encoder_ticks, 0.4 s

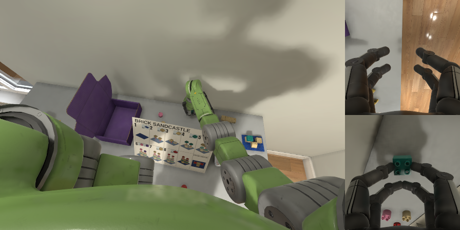R joints -21 25 21 34 152 94 -39, 559 -17 48, 0 0 -100, -86 -51 0, 24, tips 18 -20 146, 18 21 146, -18 4 140, -18 -5 140. L joints 98 -31 59 90 108 162 10, 37 506 221, 0 0 -100, -100 0 0, 46, tips 18 31 147, 18 -31 147, -18 -31 147, -18 31 147. Torso joints 833. Base. Camera 96 13 879, 45 8 -89, 17 -98 0
1814,2331,2283,2430,3774,3122,1607,24,18,-20,146,18,21,146,-18,4,140,-18,-5,140,3166,1690,2724,3067,3276,3887,2156,46,18,31,147,18,-31,147,-18,-31,147,-18,31,147,833,0,0,2048

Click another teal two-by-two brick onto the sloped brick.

1889,2101,2533,2588,3667,3377,1452,10,18,13,129,18,-24,118,-18,-22,123,-18,21,123,3165,1691,2724,3067,3275,3887,2157,46,18,30,146,18,-31,147,-18,-31,147,-18,31,147,833,0,0,2048
